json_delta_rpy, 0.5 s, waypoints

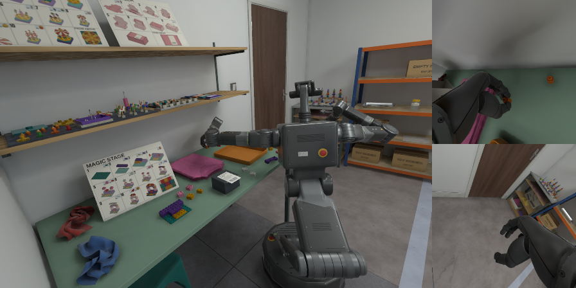R 449 -300 133, 0 0 -100, 100 0 0, 44, tips 15 17 125, 24 76 125, 6 76 125, -10 40 66, -21 39 60. L 468 637 64, 0 1 -100, 6 -100 -1, 8, tips 15 -33 124, 24 -55 125, 7 -57 126, -10 -41 58, -21 -40 52. Base. Camera -1104 392 648, 94 10 -34, 7 -99 -9

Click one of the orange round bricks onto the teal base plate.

{"right": {"position": {"x": 0.3, "y": -0.1, "z": -0.2}, "thumb": {"thumb_x": -0.1, "thumb_y": 0.2, "thumb_z": 0.0}, "index": {"index_x": -0.5, "index_y": -0.3, "index_z": 0.0}, "middle": {"middle_x": 0.0, "middle_y": -0.3, "middle_z": 0.0}, "ring": {"ring_x": -0.1, "ring_y": 0.0, "ring_z": 0.0}, "little": {"little_x": 0.4, "little_y": 0.5, "little_z": -0.3}}, "left": {"position": {"x": -34.5, "y": -44.1, "z": 16.9}, "rotation": {"roll": -0.4, "pitch": -0.2, "yaw": -22.5}, "grip": 0.00, "thumb": {"thumb_x": 0.0, "thumb_y": -9.0, "thumb_z": -2.0}, "index": {"index_x": -1.1, "index_y": 4.4, "index_z": -1.7}, "middle": {"middle_x": -0.4, "middle_y": 5.8, "middle_z": -2.7}, "ring": {"ring_x": -1.0, "ring_y": -1.0, "ring_z": -2.0}, "little": {"little_x": 0.1, "little_y": -0.8, "little_z": -0.8}}, "base": {"forward": -0.2, "left": -0.1, "turn_left": 0.0}}
